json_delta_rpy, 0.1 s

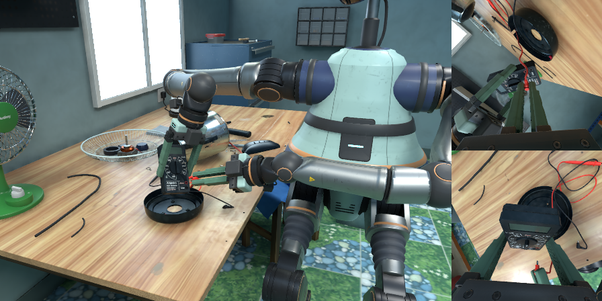R 278 -422 140, 6 -33 -94, -79 57 -24, 69. L 292 -352 137, -7 -95 -30, 68 17 -71, 9. Camera 983 -30 489, -88 -32 -34, -34 94 0

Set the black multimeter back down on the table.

{"right": {"grip": 0.69}, "left": {"position": {"x": -2.4, "y": 3.4, "z": -5.1}, "rotation": {"roll": 1.7, "pitch": -4.0, "yaw": -1.4}, "grip": 0.00}}
